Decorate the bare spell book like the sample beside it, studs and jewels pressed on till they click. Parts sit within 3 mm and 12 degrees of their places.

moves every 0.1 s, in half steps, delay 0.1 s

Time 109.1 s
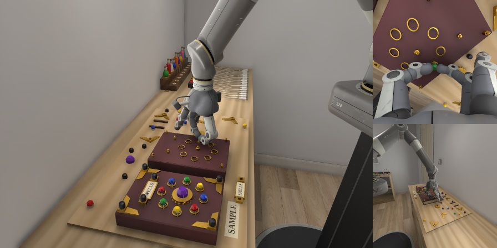C528 R513610432500600500453500588007t500483659i530605672m500513661r470595677e556467383

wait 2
Rt500513492i500502499m500480487
R502498501t500502499i500501500m500496498
R502496501t500499500m500501500
Rt500497500m500503500
Rt500496500m500504500
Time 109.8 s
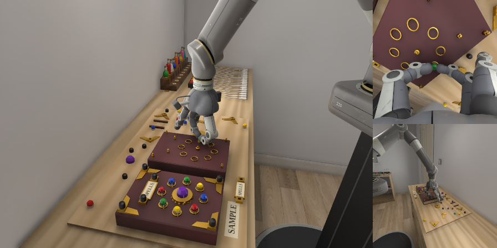C528 R513610432500600500453500588007t500483659i530606672m500513661r470595677e557467383

Rt500493500i500504498m500507500r500505497
Rt500494499i500512492m500507499r500517491
Rt500496499i500510493r500517491
Ri500514489r500516490
Rm500501500r500512491
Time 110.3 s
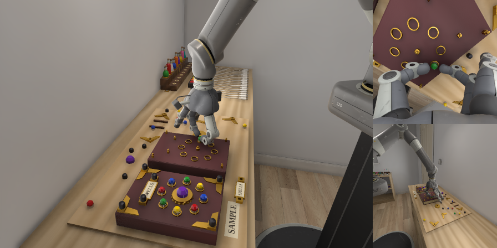C528 R513610432500600500453500588022t500476658i530613667m500521660r470608670e557467382

Ri500508493r500510492
Ri500505495r500509492
R500494500r500506495
R502486501t500501500i500502498
R507474509498502499500r500502498
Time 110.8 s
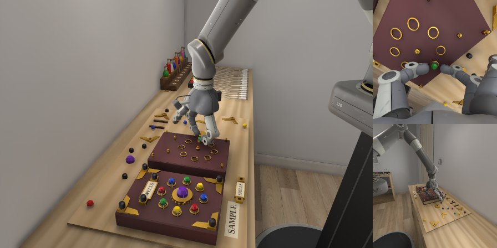C528 R513609432500600500453500588024t500475658i530623658m500522660r470623659e557466382

R518462526498504499500
R530458549500508500500
R543468571500510500500
R552484585501512498500
R557498596501514498500
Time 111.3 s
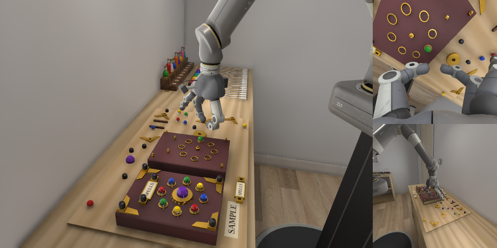C528 R520600442499600500458500591023t500476658i530625657m500522660r470624657e562460388

R557506596500514500500
R558512594500514500500
R558520592500514500500
R557526591500514500500e481524565
R555528589501514498500e481528565
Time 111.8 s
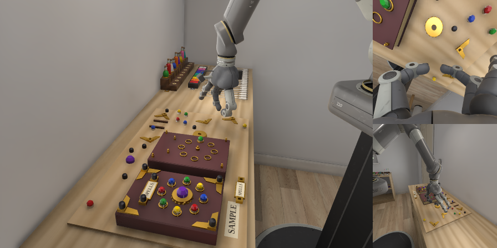C528 R534602465500600499469501595023t500476658i530625657m500522660r470625657e559461406

R549530582503512499500e484528567
R544532573502510501500e488528564
R536532557502508501500
R525526540502506501500
R515520523500504500500
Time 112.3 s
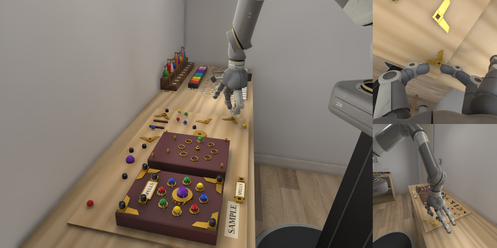C528 R548611489500600499481501598023t500476658i530625657m500522660r470625657e555469423

R508514512500502500500
R502508505
hold
hold
R499506497502500501500
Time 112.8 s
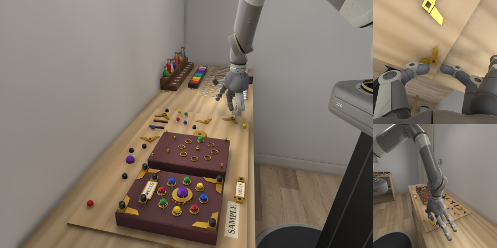C528 R551615493500600499483501598023t500476658i530625657m500522660r470625657e554472428

R499514497
R499522497
R498528499
R500524500
R501514498
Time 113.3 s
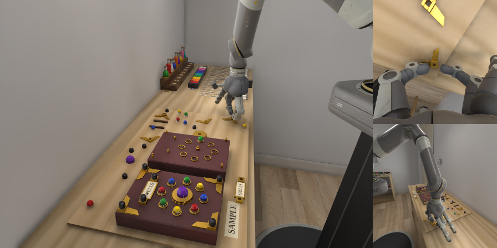C528 R550619492500600500483500598023t500476658i530625657m500522660r470625657e553474429

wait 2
R500500500
hold
Rt500504500m500496500
Rt500505500m500495500
Rm500495500
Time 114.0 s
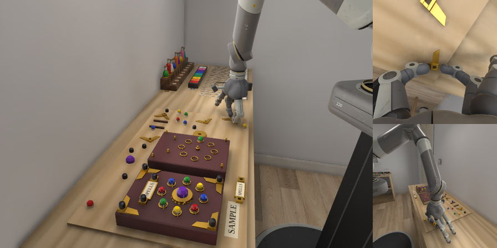C528 R550621492500600500483500598022t500476658i530625657m500522660r470625657e552475430

Rt500504500m500495500
Rt500503500m500495500
Rt500503500m500495500
Rt500500499m500498499
Rt500501498i500497503m500495497r500497503
R500500500t500503498i500496504m500494497r500495504
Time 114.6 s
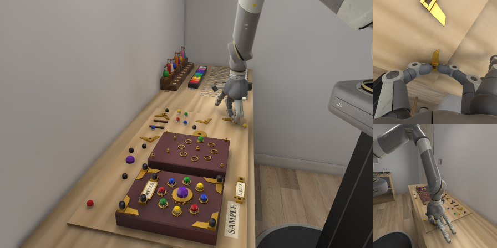C528 R550621492500600500483500598011t500481658i530625657m500515661r470625657e552475430

R499488497t500504498i500494505r500494505
R498472493i500492506m500494497r500493506
R494456478500504500500t500505498i500492506m500493497r500494505
R488444459500508500500i500493505m500492496r500493505
R482442431501512498500t500506497i500493505m500491496r500493505
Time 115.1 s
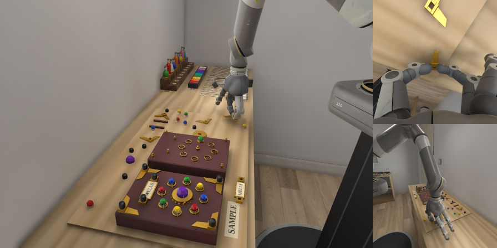C528 R550617491500600500483500599010t500481658i530617663m500515660r470618662e554471426

R476448409501516498500i500493505m500490495r500493505
R474458397500518500500t500507496i500493504r500493505
R473470395500520500500t500508496i500494504m500489494r500494504e520476400
R474480393498520499500i500495503m500488494
R471488389498520499500t500509495i500495503m500487493r500497502
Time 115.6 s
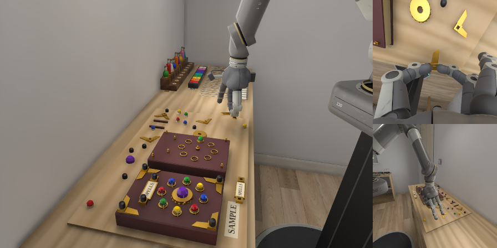C528 R544603468499600501498499600010t500481658i530607670m500515660r470608670e560460401

R473494395498520499500
R474500402498518499500i500495502m500486492r500497502
R478508418498516499500t500510494i500495502m500485492
R484514438500512500500
R489516461500506500500i500497502r500498501
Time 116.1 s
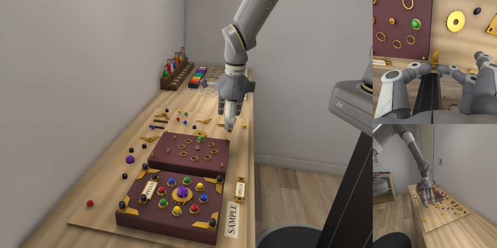C528 R537602438500600501518499598010t500481658i530599674m500515660r470603673e566459379

R495514479498504499500
R498508493
R498504499
R500502500i500498500r500498500
hold
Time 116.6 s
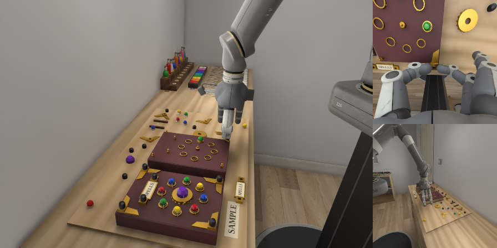C528 R535605432500600500522500598010t500481658i530596676m500515660r470601674e565461375

R500502500r500498501
Rr500496502
hold
hold
R499504502
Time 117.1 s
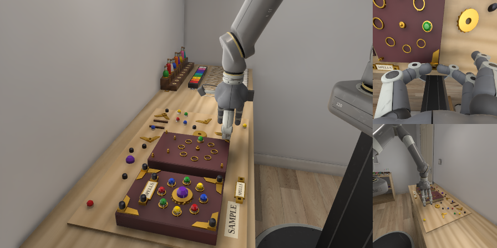C528 R535605432500600500522500598010t500481658i530594676m500515660r470596676e565461375

R499508504
R499514504
R499516502
R500518500499500502500
R500516500
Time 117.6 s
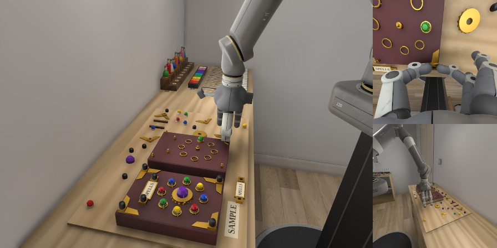C528 R535608433500600500522500598010t500481658i530594676m500515660r470595676e563463376

R500514500
R500510500
R500506500
hold
hold
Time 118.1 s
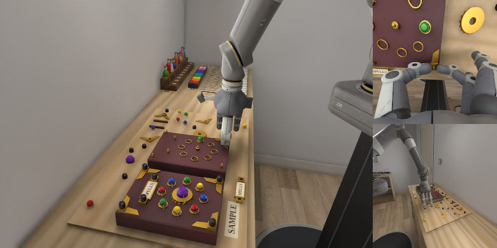C528 R535611433500600500521500598010t500481658i530594676m500515660r470595676e561464377

R500500500t500505497m500492496
Rt500500499m500499500
R500498500t500498500m500501500
R500496500t500497500m500503500
R500488500t500496500m500505500
R503478503i500514493m500506500r500514492
R513468520i500517491r500519489
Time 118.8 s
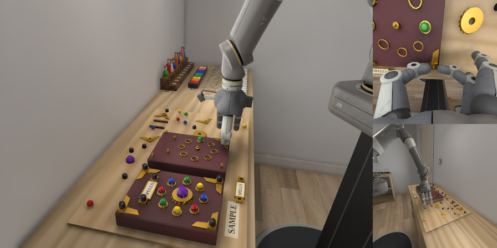C528 R535610433500600500522500598015t500479658i530594676m500517660r470595676e561463377

R525466544i500521488r500523485e512482518
R541482570i500515490r500517488e498490542
R554502588i500512491r500511491e484496569
R558514598i500509493r500507495
R559518596i500506495
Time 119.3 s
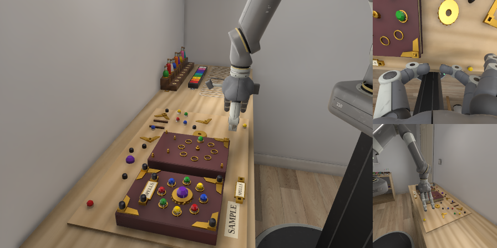C528 R543604447499600500521500598021t500477658i530618662m500521661r470621660e563460387

R555522590
R549526582i500501499
R538526567
R530524550
R518520531
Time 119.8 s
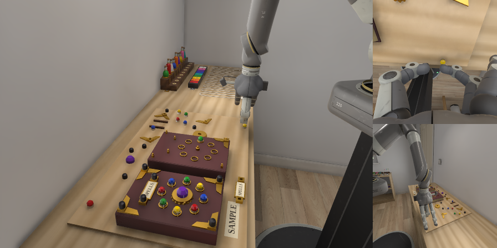C528 R557611471500600499521501598021t500476658i530624657m500521661r470624657e557464410

R509516514
R505510504
hold
R500502500
hold
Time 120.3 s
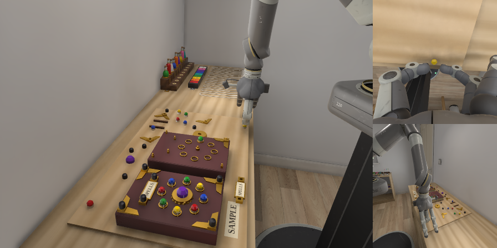C528 R560615475500600500521500598021t500476658i530625657m500521661r470624657e555467416

R500500500
hold
hold
R500506500
R499512497501498498500
R499520497
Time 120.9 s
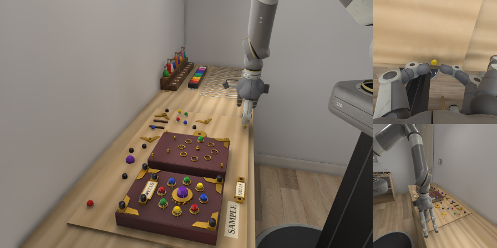C528 R560615475500600500522500598021t500476658i530625657m500521661r470624657e555467416

R499524497
R500520500
R499514502
R500506500
hold
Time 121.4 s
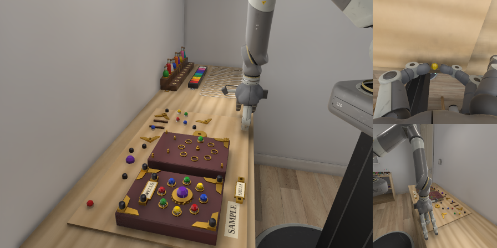C528 R560621475501600500521500598021t500476658i530625657m500521661r470624657e552471418

hold
Rt500505500m500494500
hold
Rt500505500
Rt500504500m500494500
